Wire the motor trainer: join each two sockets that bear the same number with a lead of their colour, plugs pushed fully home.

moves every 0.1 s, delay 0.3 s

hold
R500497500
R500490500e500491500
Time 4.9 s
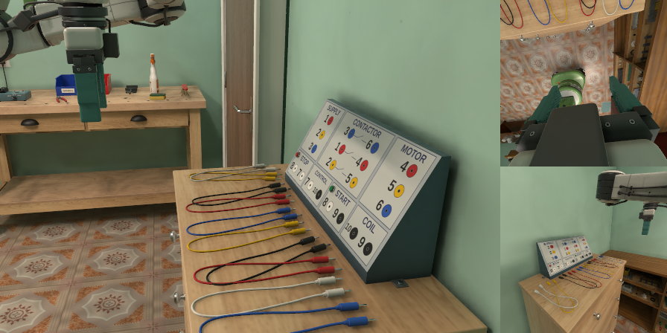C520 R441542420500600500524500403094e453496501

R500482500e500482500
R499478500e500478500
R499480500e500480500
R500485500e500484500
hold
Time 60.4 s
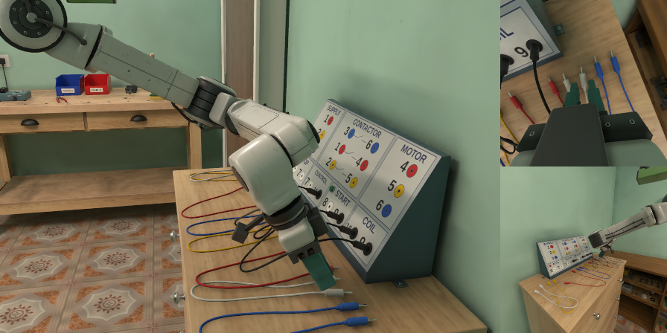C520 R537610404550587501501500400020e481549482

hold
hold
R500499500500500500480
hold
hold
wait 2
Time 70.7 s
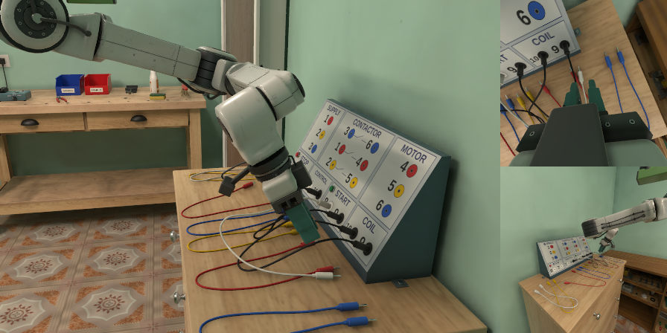C520 R532594413550587500499500400020e482535493

R513520501
R506511509
R501506516e494500513
R500504514
R500504507
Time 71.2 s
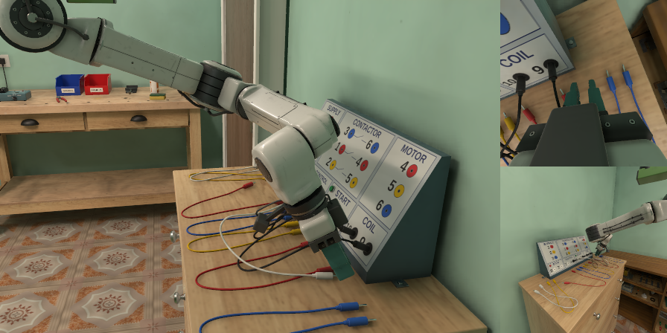C520 R546608410550587500500500400020e484541484

R500506503
R500507502
R500507500
R500506500
R500503500
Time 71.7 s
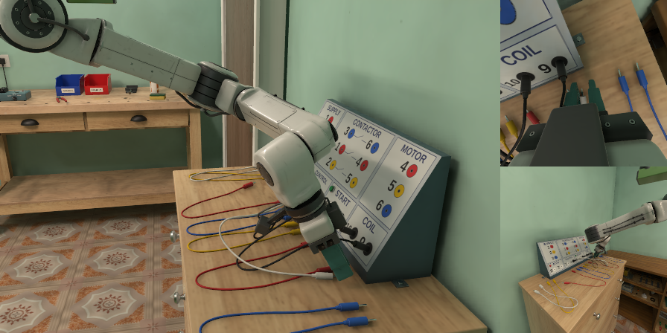C520 R546612415550587500500500400020e482542488

hold
hold
hold
R496500500
R491500500
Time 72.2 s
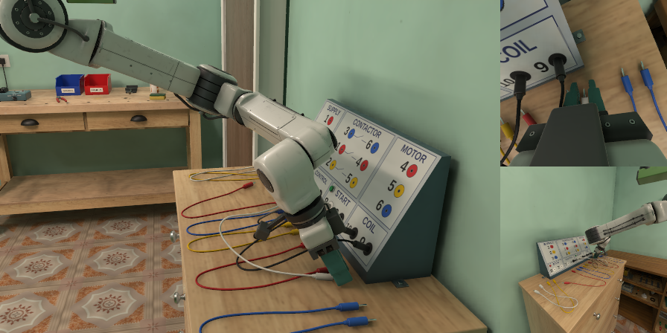C520 R546614415550587500500500400020e481544488

R489500502
R488500502
R487500501
R486500501e498499505
R488499501
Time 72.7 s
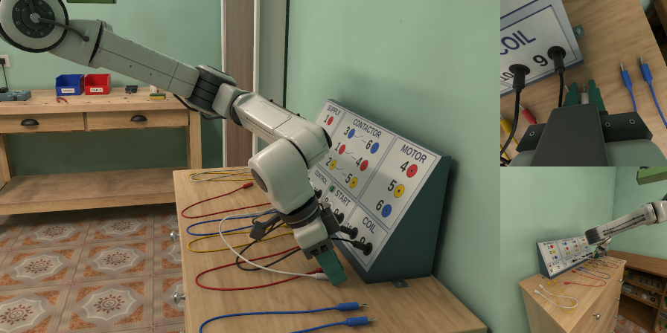C520 R543614415550587500500500400020e480544489

R490499500
R493500499
hold
R500500500
hold
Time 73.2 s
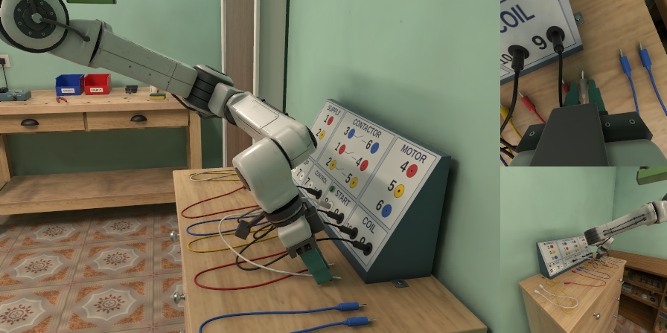C520 R536614416550587500500500400020e478545492

R500500500500500500480
hold
hold
hold
hold
hold
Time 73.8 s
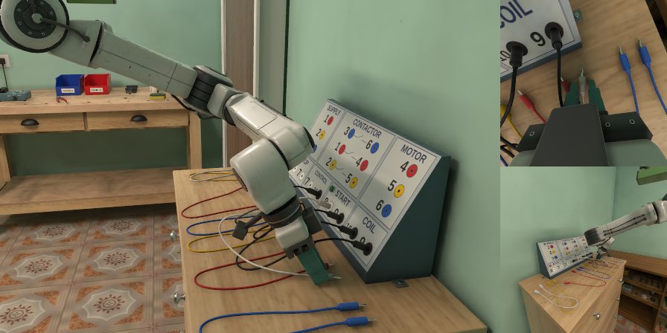C520 R536614416550587500500500400020e478545492

hold
hold
R495489500
R491476499500500501500
R491462496500499502500e508481502
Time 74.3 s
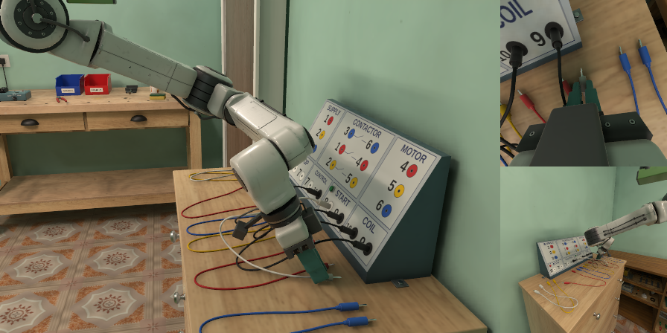C520 R536614416550587500500500400012e478545492

R494452495501499503500e512474500
R494447498501499504500e511471501
R493447503500498504500e507473505
R491449512500498504500e501474512
R490452521500498505500e496475518
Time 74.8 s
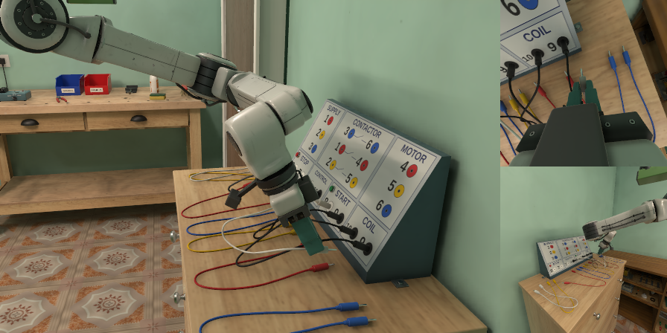C520 R532593414546589501501500400012e482534493

R489454528500498505500e492474522
R489457531500498505500e489477523
R489459533500497505500e486479525
R491462536500497506500e483481527
R494473543500498506500e477485530
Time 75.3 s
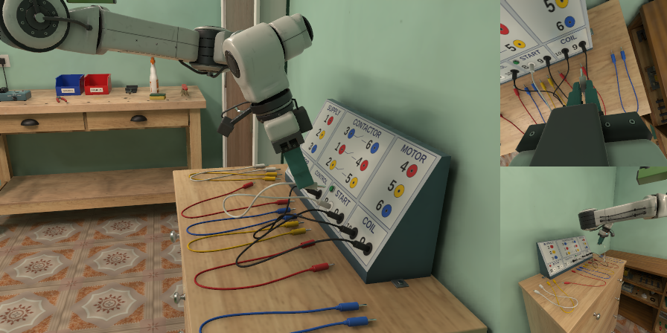C520 R526568426539592502505500400012e479521503

R497486549500498506500e472494531
R499500552500497505500e468502531
R500510552500497505500e468507527
R500517552500497506500e469510523
R499519551499497506500e469510521
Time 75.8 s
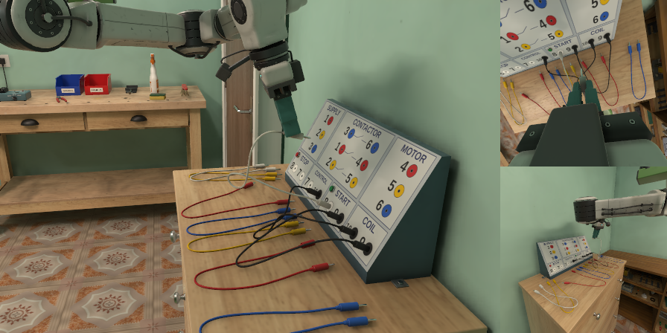C520 R523556450529596503510500400012e466515518

R499520551499498505500
R499521550500498505500
R500520550500498505500
R500520550500498505500
R499520550500497505500e481505508
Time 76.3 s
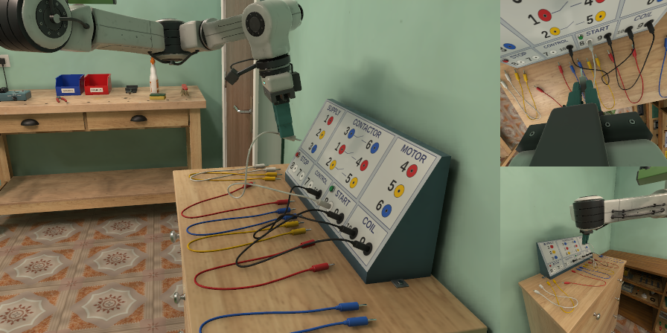C520 R522567477519598503514500401012e449521529

R499520550500497505500e483503507
R500520551500498504500e486504505
R500521550499498504500e487506504
R500522549499498503500e491507502
R500524546500499503500e495508500
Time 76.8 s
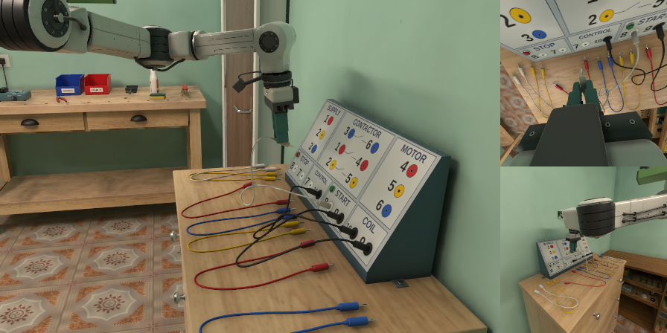C520 R522577502510599502518500402012e441524532

R500530535501499503500e499509498
R501535521
R504528509
R507516504500500500500
R507507501
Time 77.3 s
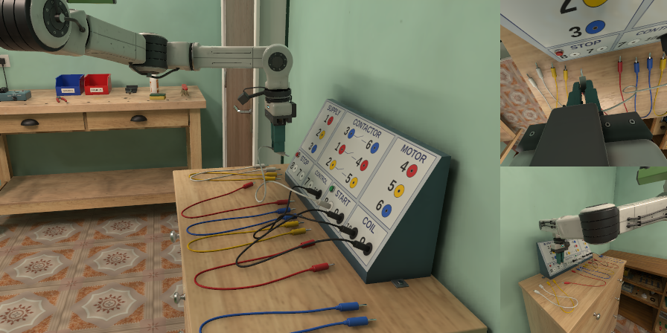C520 R521591525504600501521500402012e437528533

R505503500
R503501500
R502500500
hold
hold
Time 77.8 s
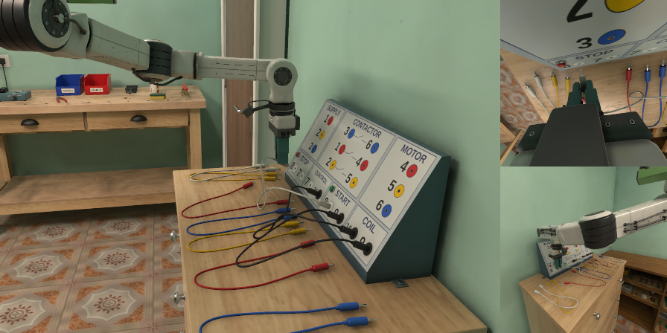C520 R524598527504600501521500402012e440532531

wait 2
R502502500500499500500
R506504501501499500500
R509505501
R511505502
R517508504500500498500
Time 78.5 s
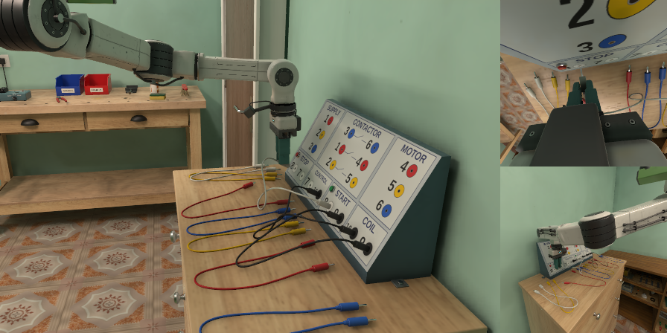C520 R526599527504600501522501402012e441533530

R521511504
R512507501
hold
hold
R503502500
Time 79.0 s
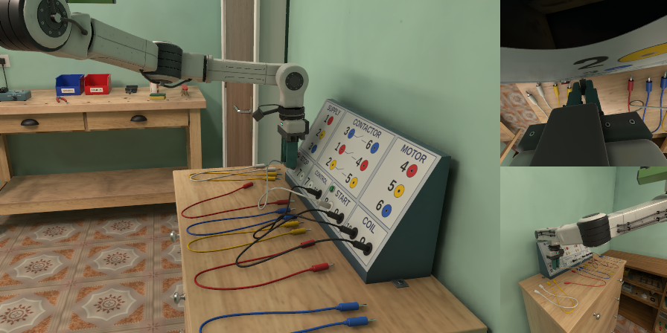C520 R530602528502600501522501402012e448533527

R500501499501500497512
hold
hold
hold
hold
hold
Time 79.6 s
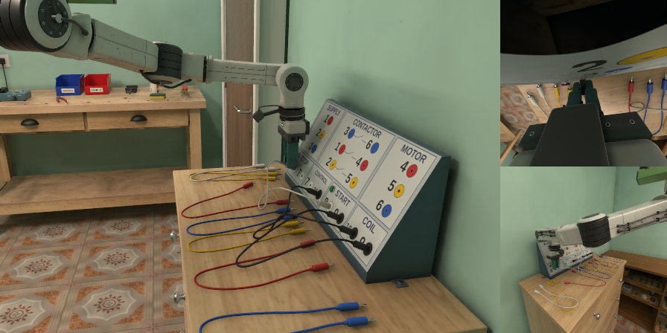C520 R530602528503600502522501402012e447533527

hold
hold
hold
hold
R485494497e486497508
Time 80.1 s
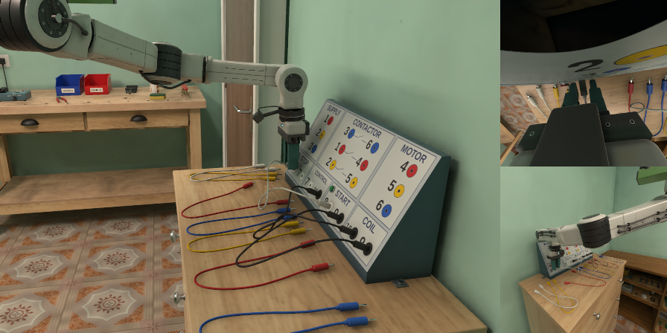C520 R531602528504600502522501402024e446534527

R472490494499501501487e473495514
R478492497e479497510
R492497499
hold
hold
hold
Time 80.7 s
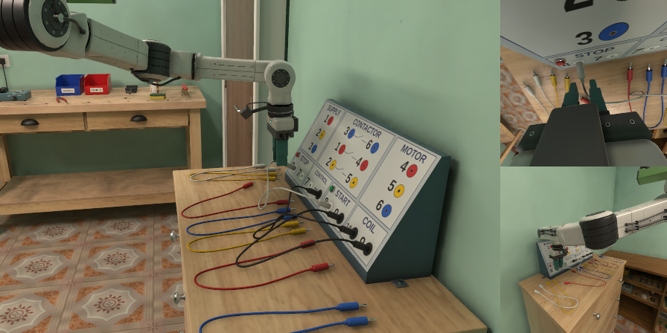C520 R523599526504600501521500402020e439533531

R501500500
R503501500
R506503501
R509505502
R510505502
R511505501
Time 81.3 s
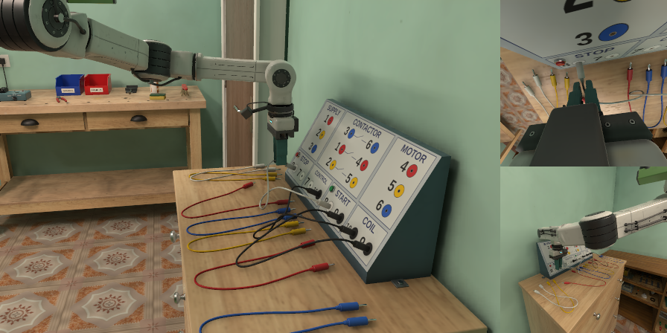C520 R524600526503600501521500402011e440533530

hold
hold
R503502500
R497499498501501496513
R495499498
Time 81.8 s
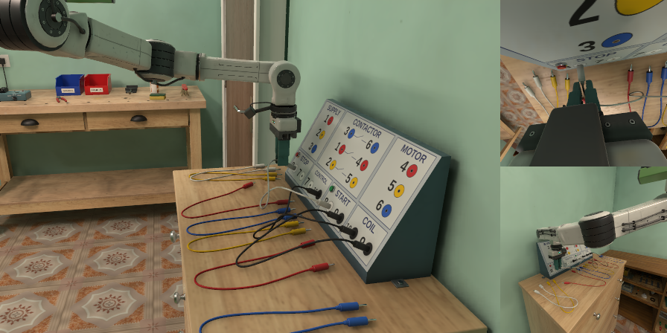C520 R524600527501600501522501402011e442533529

hold
hold
R500499500
hold
hold
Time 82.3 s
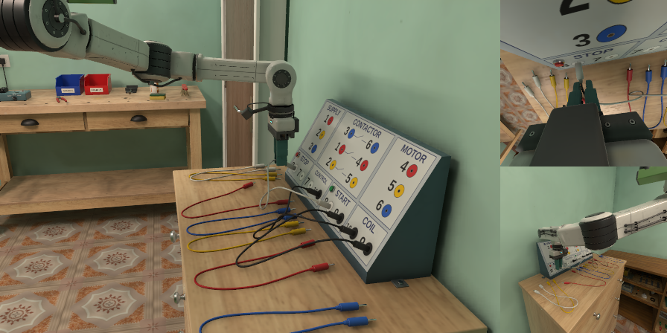C520 R523600526504600502521501402018e439533531

hold
R499489500
R498477501
R492468508500499497500
R485468516501498493496e470487514
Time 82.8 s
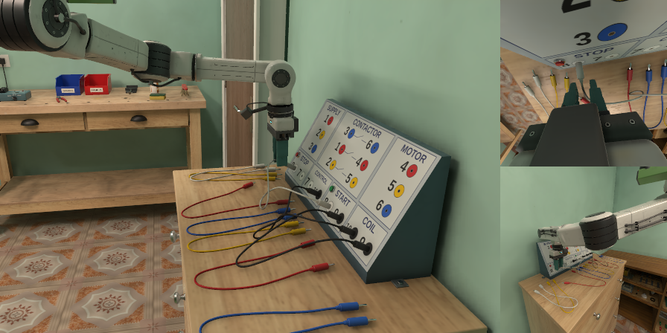C520 R523599526504600502521501402024e439533531

R478482528502496488500e453497515
R473499534503495485500e443510511
R472507537503495484500
R472507537504496484500
R472508537505496484500
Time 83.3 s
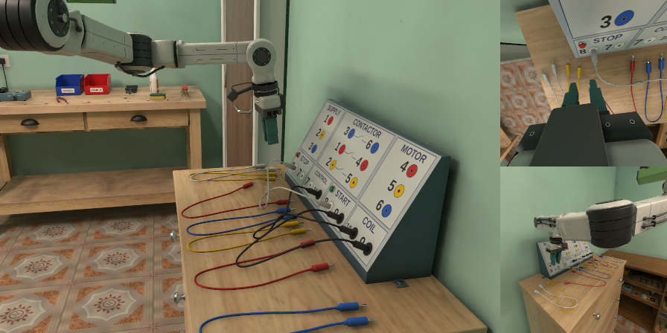C520 R515587535517598505525500403024e426528536

R474510538505495485500e449521490
R485514534503496489500
R497518527502498493500
R505517516
R507511507
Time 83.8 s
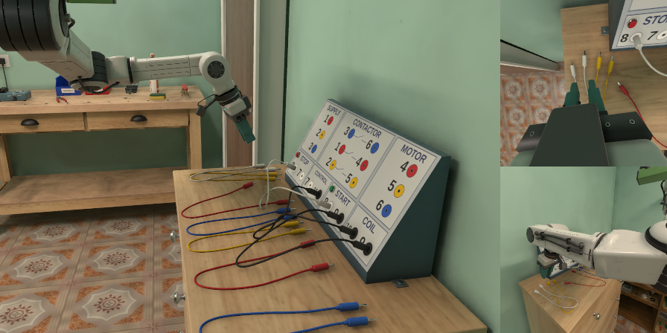C520 R501591555543589515533500406020e396540534

R506506502
R504503501500500499500
hold
hold
hold
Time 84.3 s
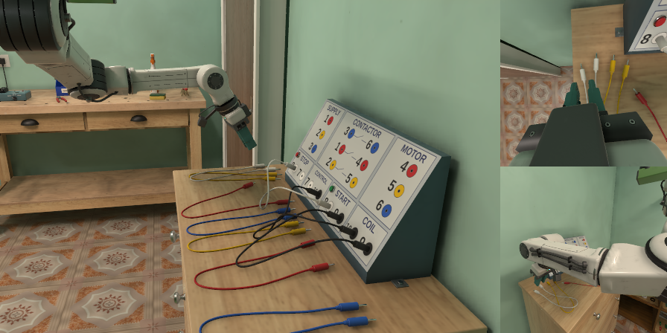C520 R503598562547587517534500406020e395545532

R500500500
R500502500
R501509500
R503518501501499501500
R509528504
R513532505500498500500e518510496
R512526504
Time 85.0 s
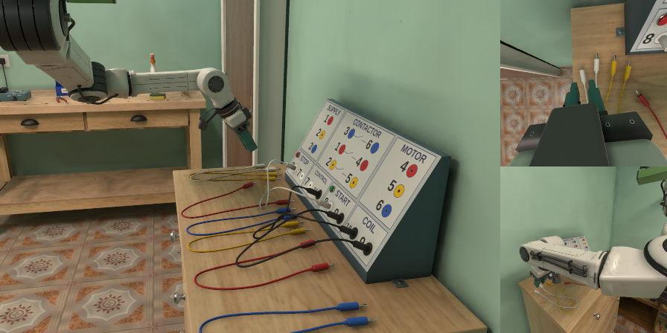C520 R504601562547587517534500406020e396546531

R508516503
R505509502501500500500
R503505501
hold
hold
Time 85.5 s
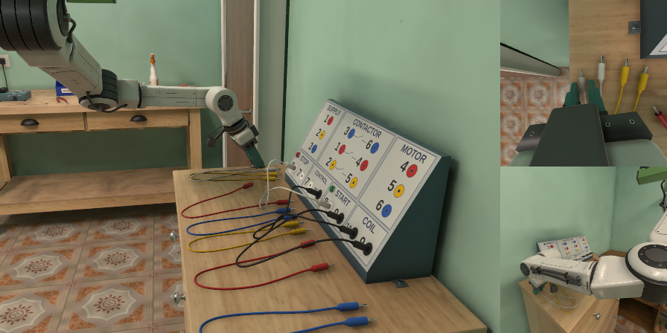C520 R509614564546587518536500407020e403551529

R500499500500500500480
hold
hold
hold
hold
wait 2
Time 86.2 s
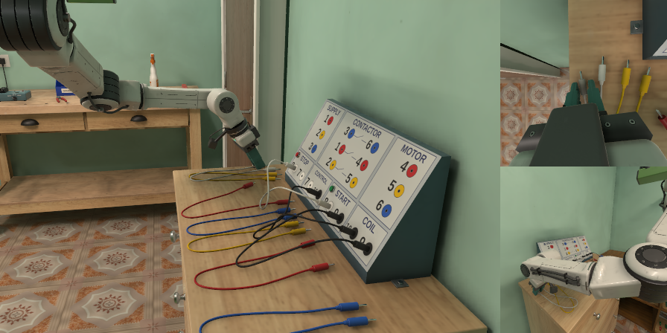C520 R510615564546587518536500407012e404551529

hold
R500489499
R500476498499501501500
R500462496499501503500
R501453494498501504500e503471514
R500449494498502505500
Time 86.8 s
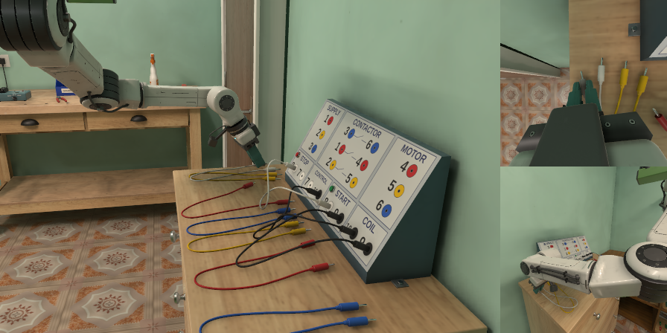C520 R510610564546587518536500407012e404549530

R500449494498502506500
R500449494498502507500
R501448493497502507500e513464510
R501448492497503507500e514462509
R502451488498503507500e515466506
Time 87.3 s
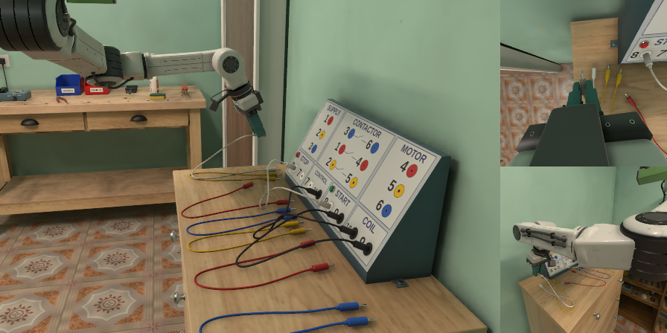C520 R510586561539591514533501406012e405537536

R506463477498502508500
R510478465498502508500e527492498
R512500459498503508500
R513518457497503507500
R513527458498502507500
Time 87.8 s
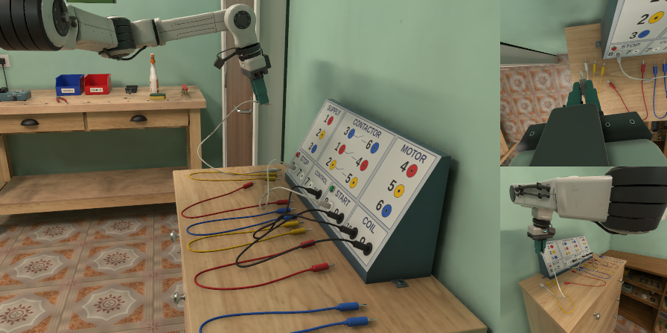C520 R512562553526596509529501404012e414519540

R512530458498502507500
R512530459498502507500e526510491
R512530460498502506500
R512531461499502506500
R511533463499502505500
